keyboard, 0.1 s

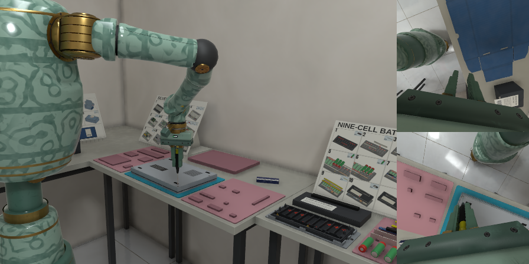R -73 386 1166, 1 100 -1, -98 1 18, 12. L -760 307 1356, 0 100 1, -25 -1 97, 22. Base. Camera 506, 0 22 97, 100 -1 0

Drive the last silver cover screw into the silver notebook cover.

R> d1 w1 q13 x12
